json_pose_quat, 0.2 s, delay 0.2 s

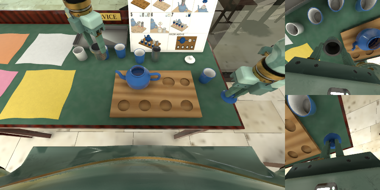R 352 -340 908, -1 0 -100, -17 -99 0, 17. L 527 179 981, 0 1 -100, -57 -82 -1, 58. Base. Head 0 63. Camera 164 0 1269, 45 0 -89, 0 -100 0
{"right": {"position": [0.352, -0.340, 0.908], "rotation": [0.002, 0.996, -0.086, -0.003], "gripper": 0.017}, "left": {"position": [0.527, 0.179, 0.981], "rotation": [0.005, -0.954, 0.300, 0.003], "gripper": 0.058}, "base": [0.000, 0.000, 0.000], "head": [-0.001, 1.099]}

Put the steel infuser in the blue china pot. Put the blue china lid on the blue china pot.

{"right": {"position": [0.356, -0.316, 0.940], "rotation": [0.002, 0.998, -0.057, -0.003], "gripper": 0.012}, "left": {"position": [0.501, 0.123, 1.008], "rotation": [0.003, -0.950, 0.312, 0.003], "gripper": 0.053}}
